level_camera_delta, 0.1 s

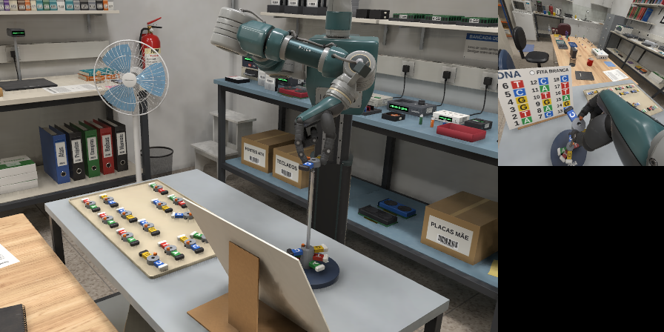R 143 331 1002, 1 91 -42, -100 0 -2, 13, tips 15 27 124, 15 65 125, 7 45 63, -10 43 56, -22 42 51. Base. Camera 1457, 1 33 94, 100 -2 0

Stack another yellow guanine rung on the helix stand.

R501500500500500500487t501514497i502487497m500499501r500500500l501500500 B500500500
